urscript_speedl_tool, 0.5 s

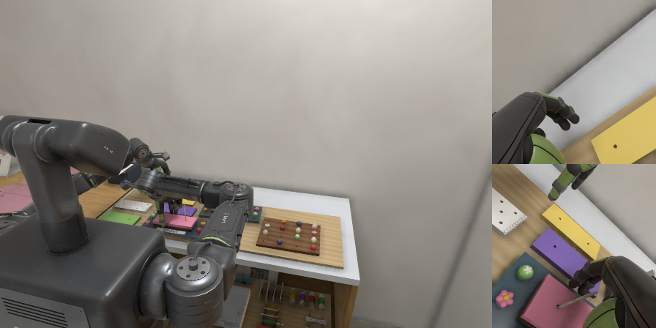R -277 630 911, 4 100 -1, 20 0 98, 67, tips 15 5 125, 24 88 125, 6 87 126, -10 42 58, -22 41 52. L -349 599 1106, 1 100 0, -25 0 -97, 69, tips 15 -5 125, 24 -89 126, 7 -89 126, -10 -40 66, -22 -39 59. Base. Camera 1536, 0 42 91, 100 -1 0

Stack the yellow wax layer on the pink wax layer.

speedl(in_tool([-0.024, 0.001, -0.054, 0.00, 0.00, 0.00]), a=5) # right
rq_move(72) # right
set_thumb([0.000, 0.004, 0.000]) # right
set_index([0.000, -0.003, 0.000]) # right
set_middle([0.000, 0.000, 0.000]) # right
set_ring([0.000, -0.001, 0.009]) # right
set_little([0.000, -0.003, 0.009]) # right
speedl(in_tool([0.016, -0.002, 0.010, 0.00, 0.00, 0.00]), a=5) # left
rq_move(71) # left
set_thumb([0.000, 0.000, 0.000]) # left
set_index([0.000, 0.000, 0.000]) # left
set_middle([0.000, 0.000, 0.000]) # left
set_ring([0.000, 0.000, 0.000]) # left
set_little([0.000, 0.000, 0.000]) # left
set_base([0.000, 0.000, 0.000])
